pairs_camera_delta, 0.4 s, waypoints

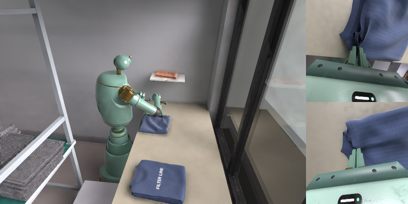R 95 135 1953, 29 88 39, -14 44 -89, 2. L -75 132 1980, 24 97 10, -7 12 -99, 7. Base. Camera 1877, 1 -88 -47

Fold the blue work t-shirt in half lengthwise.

R: position x=+0 y=+0 z=+0 rotation rx=+0.0 ry=+0.0 rz=-0.1 grip=-2 | L: position x=-2 y=+1 z=-1 rotation rx=-7.8 ry=+2.7 rz=+1.8 grip=+1 | base forward=+0 left=+0 turn_left=+0.0
